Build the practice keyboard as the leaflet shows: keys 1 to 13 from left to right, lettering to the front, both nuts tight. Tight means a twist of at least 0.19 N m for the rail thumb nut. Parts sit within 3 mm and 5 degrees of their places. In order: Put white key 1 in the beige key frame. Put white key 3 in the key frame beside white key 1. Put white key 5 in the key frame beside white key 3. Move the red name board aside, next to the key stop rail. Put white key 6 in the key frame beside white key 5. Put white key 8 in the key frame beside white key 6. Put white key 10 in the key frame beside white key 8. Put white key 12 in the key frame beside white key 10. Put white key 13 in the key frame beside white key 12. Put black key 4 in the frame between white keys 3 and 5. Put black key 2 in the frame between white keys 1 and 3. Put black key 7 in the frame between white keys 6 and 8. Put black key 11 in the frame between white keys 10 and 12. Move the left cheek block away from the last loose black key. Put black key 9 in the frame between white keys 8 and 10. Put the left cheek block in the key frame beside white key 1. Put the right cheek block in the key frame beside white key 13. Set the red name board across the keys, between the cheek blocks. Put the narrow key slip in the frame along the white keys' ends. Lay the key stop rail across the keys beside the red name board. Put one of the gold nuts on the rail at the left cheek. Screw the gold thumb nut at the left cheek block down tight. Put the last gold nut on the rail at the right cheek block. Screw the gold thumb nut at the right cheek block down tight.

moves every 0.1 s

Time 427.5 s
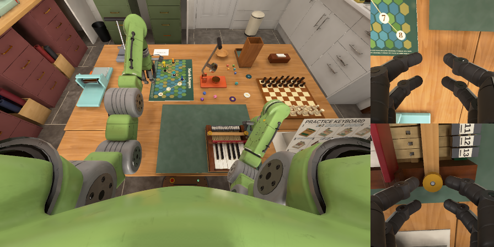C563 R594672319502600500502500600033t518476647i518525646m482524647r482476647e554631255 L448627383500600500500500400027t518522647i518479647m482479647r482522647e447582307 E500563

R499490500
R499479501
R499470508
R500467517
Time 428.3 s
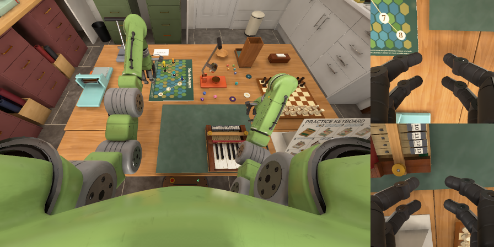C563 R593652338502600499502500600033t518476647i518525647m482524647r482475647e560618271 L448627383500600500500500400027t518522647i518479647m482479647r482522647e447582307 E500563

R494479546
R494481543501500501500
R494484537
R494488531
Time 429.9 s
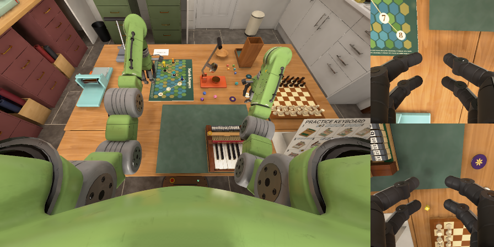C563 R589644362500600500502500600033t518476647i518525647m482524647r482475647e565608294 L448627382500600500500500400027t518522647i518479647m482479647r482522647e447582307 E500563

hold
hold
hold
hold
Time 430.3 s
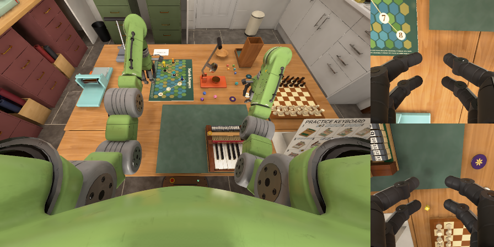C563 R589644362500600500502500600033t518476647i518525647m482524647r482475647e565608294 L448627382500600500500500400027t518522647i518479647m482479647r482522647e447582307 E500563

done
